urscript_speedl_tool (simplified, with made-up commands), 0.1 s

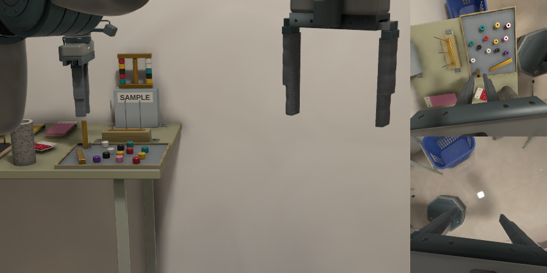R 181 207 948, 0 100 0, 80 0 -60, 128. L -307 341 1637, 0 100 0, -7 0 -100, 27. Camera 1244, -1 25 97, 100 2 0

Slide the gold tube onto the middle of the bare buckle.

right: speedl(in_tool([0.000, 0.000, 0.000, 0.00, 0.00, 0.00]), a=5)
right: rq_move(0)
left: speedl(in_tool([-0.009, 0.002, 0.094, 0.00, 0.00, 0.00]), a=5)
left: rq_move(201)
